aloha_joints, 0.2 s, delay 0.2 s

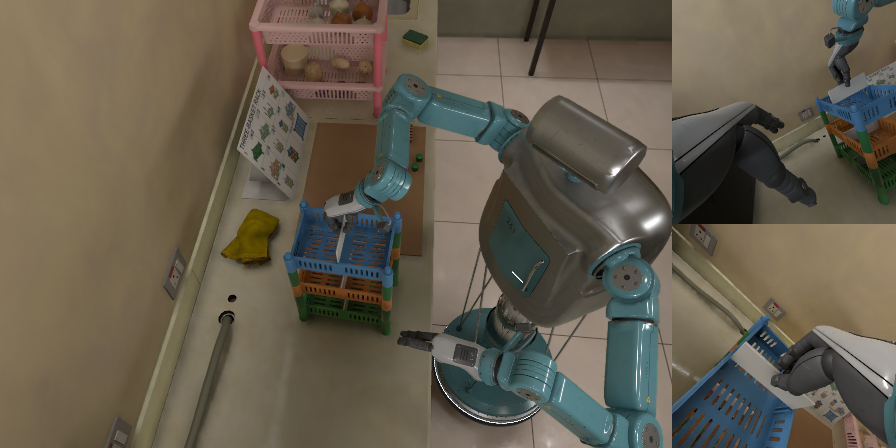R joints 122 22 -100 87 78 -98 90, 542 -145 385, 0 -7 -100, 85 -52 3, 0, tips 15 39 124, 21 53 126, 4 53 126. L joints 57 56 -23 113 88 -65 17, 483 201 395, 18 -50 -84, -79 44 -43, 96, tips 16 13 123, 21 -104 125, 4 -107 125. Torso joints 414. Base. Camera 749 546 1418, -16 -56 -81, -93 35 -6
[1.002, 0.975, -0.393, 1.979, 1.533, -1.134, 0.303, 1.00, 0.016, 0.013, 0.123, 0.021, -0.104, 0.125, 0.004, -0.107, 0.125, 2.130, 0.380, -1.744, 1.512, 1.353, -1.707, 1.563, 0.00, 0.015, 0.039, 0.124, 0.021, 0.053, 0.126, 0.004, 0.053, 0.126, 0.414, 0.000, 0.000, 0.000]

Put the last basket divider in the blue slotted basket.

[1.003, 0.974, -0.394, 1.977, 1.534, -1.134, 0.301, 1.00, 0.016, 0.012, 0.122, 0.021, -0.105, 0.124, 0.004, -0.107, 0.125, 2.121, 0.378, -1.746, 1.515, 1.347, -1.704, 1.581, 0.00, 0.017, 0.051, 0.120, 0.021, 0.045, 0.122, 0.004, 0.049, 0.124, 0.414, 0.000, 0.000, 0.000]
